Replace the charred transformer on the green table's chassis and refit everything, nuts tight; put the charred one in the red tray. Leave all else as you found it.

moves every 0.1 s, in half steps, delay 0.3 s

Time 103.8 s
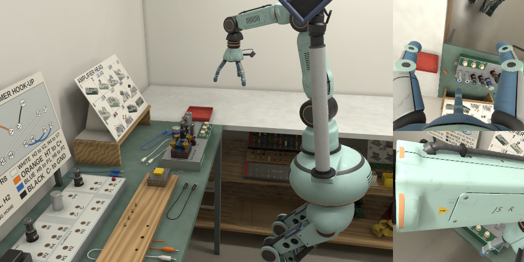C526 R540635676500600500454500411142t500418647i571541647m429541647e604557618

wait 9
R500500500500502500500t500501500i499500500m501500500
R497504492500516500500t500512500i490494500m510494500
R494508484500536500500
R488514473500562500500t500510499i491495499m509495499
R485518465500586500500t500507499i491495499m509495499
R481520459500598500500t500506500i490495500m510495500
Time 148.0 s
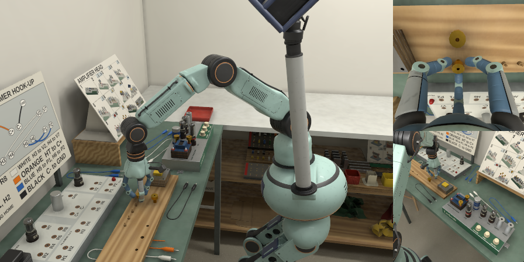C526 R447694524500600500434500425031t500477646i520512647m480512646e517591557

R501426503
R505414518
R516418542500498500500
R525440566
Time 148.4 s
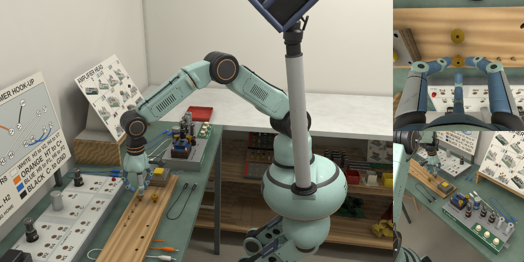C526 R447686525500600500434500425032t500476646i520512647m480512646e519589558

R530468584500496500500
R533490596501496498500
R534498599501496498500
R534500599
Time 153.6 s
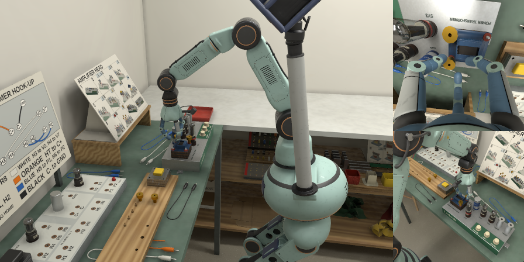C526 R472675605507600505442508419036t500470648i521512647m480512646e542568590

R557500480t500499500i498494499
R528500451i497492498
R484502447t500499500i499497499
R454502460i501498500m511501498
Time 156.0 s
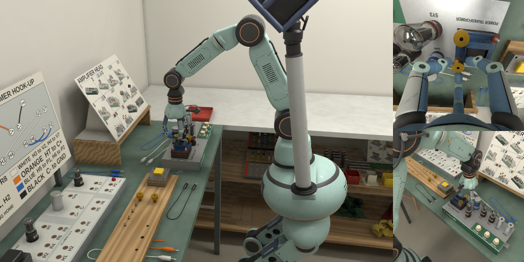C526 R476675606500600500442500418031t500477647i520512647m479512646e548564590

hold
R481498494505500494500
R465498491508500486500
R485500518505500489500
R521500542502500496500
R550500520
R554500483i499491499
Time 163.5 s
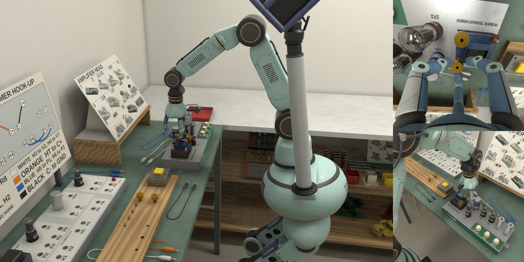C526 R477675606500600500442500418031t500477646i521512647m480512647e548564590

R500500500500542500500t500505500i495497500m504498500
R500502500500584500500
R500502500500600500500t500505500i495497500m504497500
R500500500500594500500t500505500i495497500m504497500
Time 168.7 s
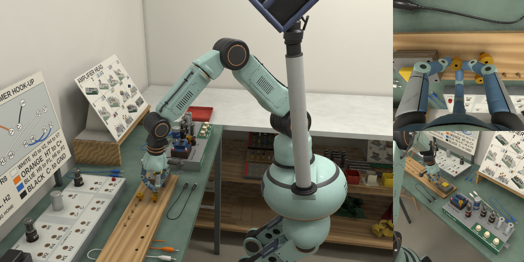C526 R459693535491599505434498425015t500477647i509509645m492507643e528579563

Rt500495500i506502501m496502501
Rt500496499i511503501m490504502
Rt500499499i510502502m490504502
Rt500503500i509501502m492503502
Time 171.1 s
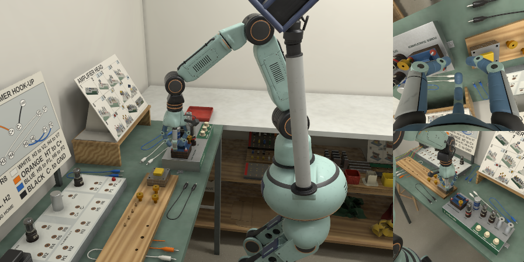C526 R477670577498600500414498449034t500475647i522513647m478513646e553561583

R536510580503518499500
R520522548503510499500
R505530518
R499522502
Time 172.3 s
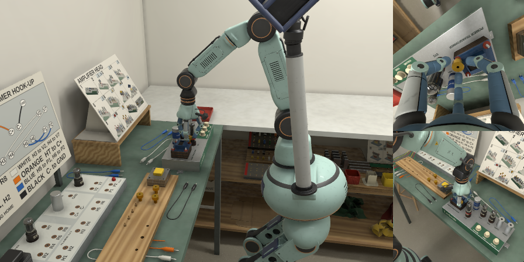C526 R487675605501600502405501468035t500473647i522513647m478513646e554561589

R542502445
R489500438i497490498
R445500456i499497499
R429502497i499500500m513505499
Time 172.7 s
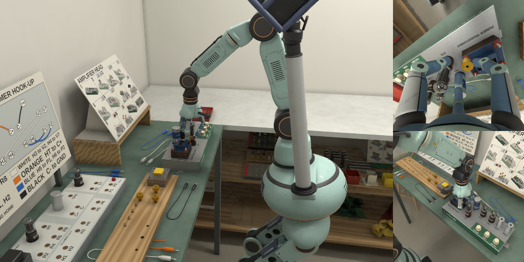C526 R493675606501600505405502468039t500475646i525521648m478513646e561559588

R443502538i500501500m515502498
R490498566m505501499
R525500571t500512498m501501500
R557502524t500510498
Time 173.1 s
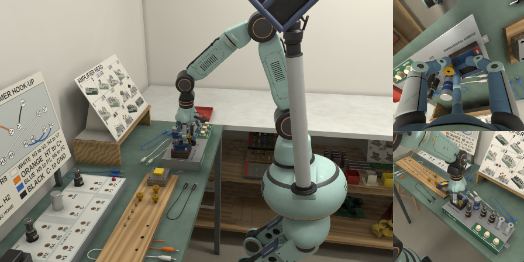C526 R486675599502600506405503468036t500474647i522512646m475512647e555561587

R567500473t500502500
R540500441t500499500i499490499
R493500433i496489498
R446500458i499496500
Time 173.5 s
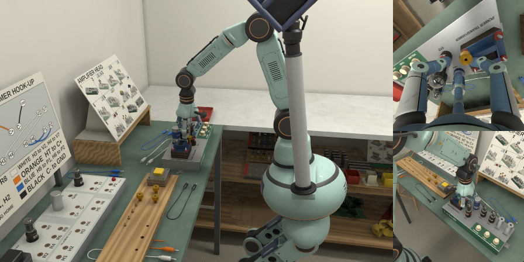C526 R489675609500600505405502468037t500476647i521524647m479512646e558560589

R424500494i501498500m512506498
R448502533m515504497
R487500569m505502499
R524500568t500511497m501502500
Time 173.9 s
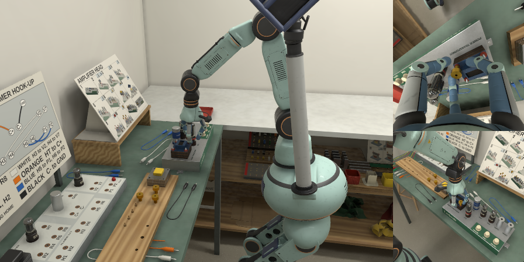C526 R490675599501600506405503468040t500475647i520513646m465506648e559559587

R560502527t500509498
R562500473t500502500m499500501
R544502436i499488499
R492500439t500499500i497488498
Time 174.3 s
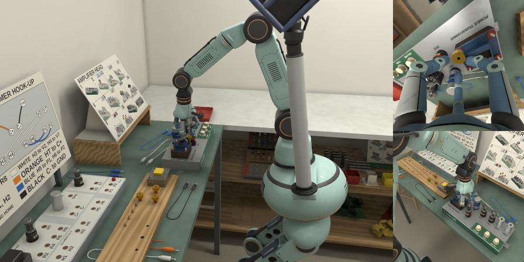C526 R487675609501600505405503468035t500474647i522514647m479512646e555561589

R445500456t500499500i499497500
R427500496m513503498
R444500536m515501497
R490500566m505501499
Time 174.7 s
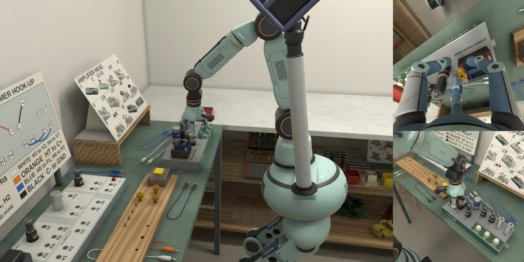C526 R494675600501600506405502468040t500476647i522513646m465507648e561559587

R524500572t500511498m501502500
R557502525t500510498
R567500473t500502499i499498499
R540500439i500489499
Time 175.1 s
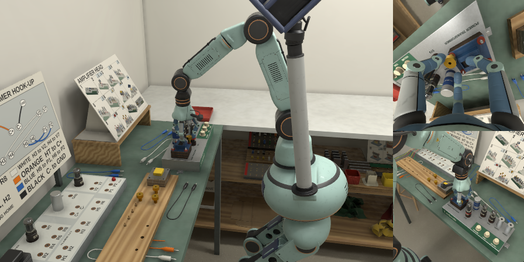C526 R485675605501600505405503468037t500468648i522512647m480511646e554562588

R493498433t500498500i497487498m499500500
R446500458i499497499
R424502492m513505498
R450502537m515502497
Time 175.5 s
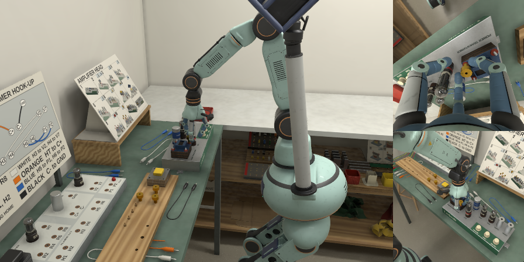C526 R495675603500600506405502468036t500476646i523515647m475511647e562558587

R489498569i500501501m505501500
R524500568t500511498m501501501
R559502529t500509498m499501501
R563500471t500502500
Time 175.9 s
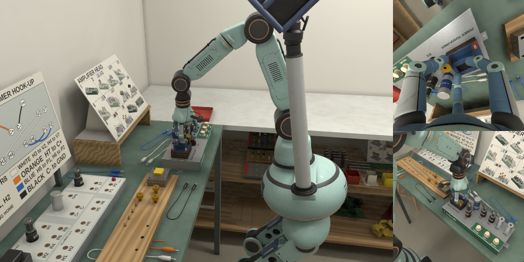C526 R485675600503600505405504469040t500465648i521512646m478511646e554561588

R546502437i500488499
R493500438t500499500i498486498
R444500455i499496499
R429500497i500499500m513504498
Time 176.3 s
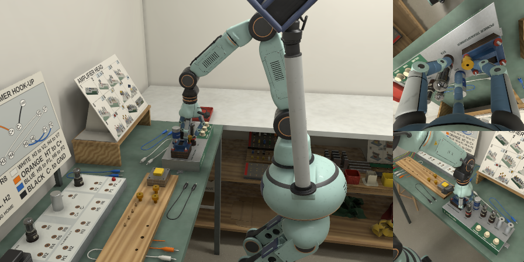C526 R493675606501600505405502468038t500476646i522525648m479512647e561559588

R448500533498500499500i501501500m514502497
R495500540492500503500m504501499
R528502530489498506500t500510498m501502500
R529504509t500511497
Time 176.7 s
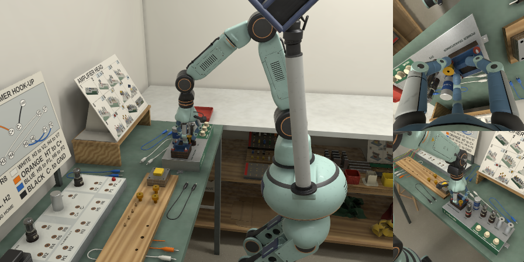C526 R486675598502600506405503468035t500474647i521512647m475511647e556561587

R512500497t500504499m499500500
R503500497t500501500
Rt500499500
Rt500498500
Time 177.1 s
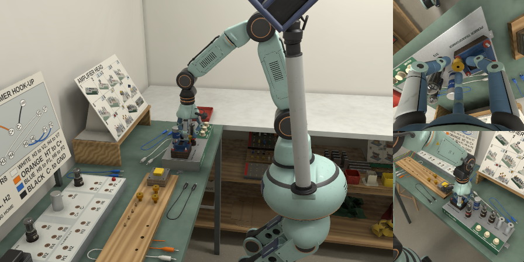C526 R489675604500600500405500468033t500476646i522513647m479512646e558560588

hold
R488500503503500499500
R467498509507500499500
R483498519510500498500
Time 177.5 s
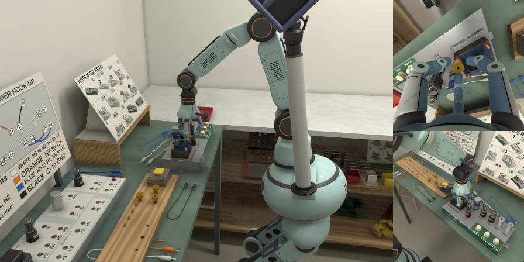C526 R489675604500600500405500468034t500476646i522513647m479512646e558560588

R533498528t500502500
R562498508
R556500464i498495499
R515500439i493491498
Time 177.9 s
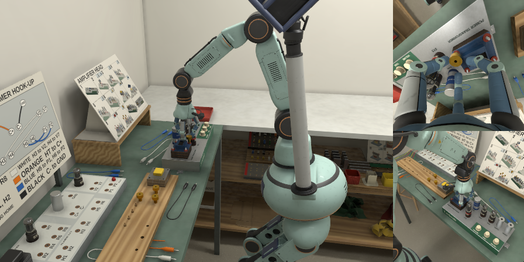C526 R486675606501600504405503468035t500473646i522513647m479512646e555561589

R462500443i497496499
R433502474
R429500516i501499500m517512499
R465500554m511504499
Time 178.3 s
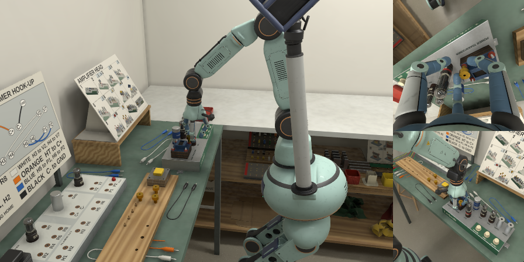C526 R495674601501600506405502468039t500475647i522514647m470508647e562558587

R508498576m502501500
R541502551t500513497m499499500
R567500497t500505499
R558500454t500501500i498495499
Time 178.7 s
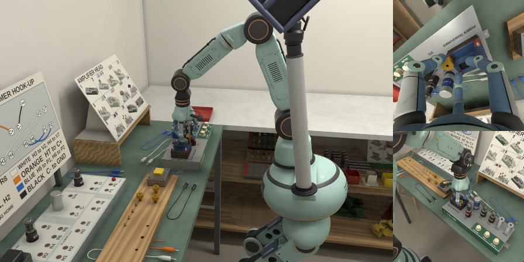C526 R485674602502600505405504469041t500464649i521512646m479513646e553562588

R520502430t500499500i499487499
R468500444i498493499
R429500477i500497500m510503499
R433500513i501499500m518508499
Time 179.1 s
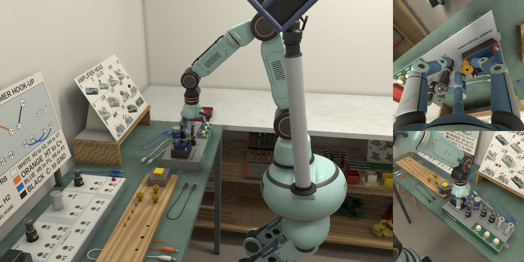C526 R494675604501600505405502469036t500476646i523518647m479512646e562559587

R467500558m510503498
R508500576m502501499
R543502555t500512497m499500500
R564500500t500504499
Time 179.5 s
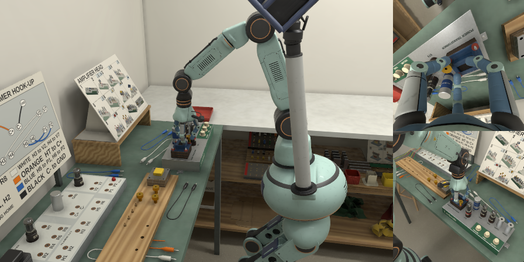C526 R485675599503600505405504469037t500471647i521512646m477512647e554561587

R558500449t500501500i497494499
R521502435i497487499
R466500445t500499500i498494499
R435500475m510503499
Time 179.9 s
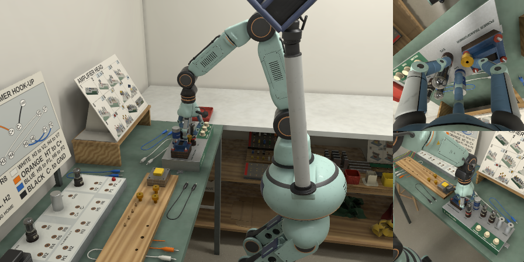C526 R491674608500600505405502469040t500476646i522527647m479513646e559559588

R433500518i501499500m518507498
R466500555
R508498576t500506499m502500500
R541502551t500513497m499500500
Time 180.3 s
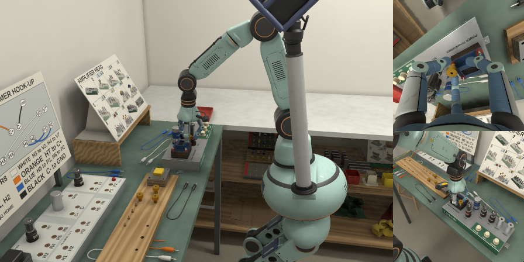C526 R488674598501600506405503469037t500475646i521512646m472512648e557560587

R567500497t500505499
R558500454t500501500i499495499m499500500
R520502430i499487499
R480500456497498501500t500499500i499493499
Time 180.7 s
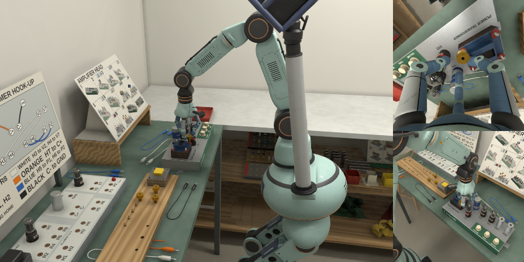C526 R488674609501600504405502469036t500475646i522518647m480513646e556560589

R464502506491498500500t500499500i500497500
R472502529488498501500m516507498
R487502520m510503498
Rm502500500
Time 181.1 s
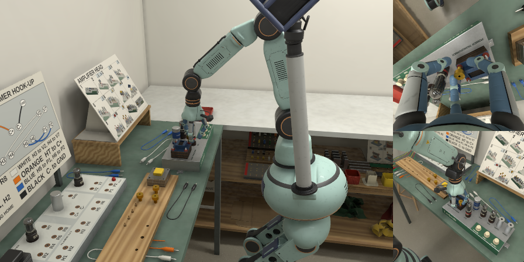C526 R493674600500600505405502468041t500476646i521514646m465505648e561559587

hold
R500500500
R500500500500516500500t500504500i496498500m504497500
R500500500500542500500m504497500
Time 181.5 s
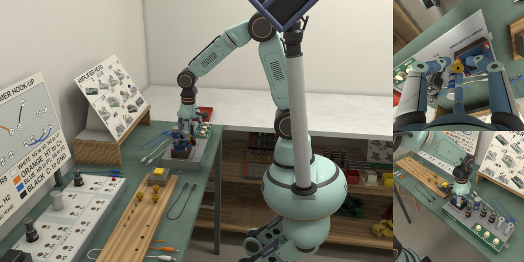C526 R489675604500600500405500468033t500475646i522512646m480513646e558560588

R500502500500558500500t500504500i496498500m504497500
R500502500500564500500t500504500i496498500m504497500
R500500500500550500500t500504500i496498500m504497500
Rt500505500i496498500m505497500
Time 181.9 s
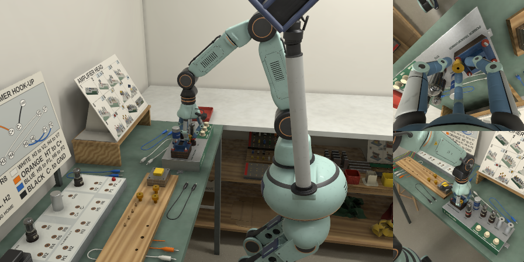C526 R489675604500600500402500482028t500478646i519511647m482511647e558560588

R500500500500484500500t500502499i497499498m503498498
R500500500500446500500t500506497i491495495m509495495
R500500500500422500500t500511494i485491491m515491490
R500500500500416500500t500513494i484491491m517490490
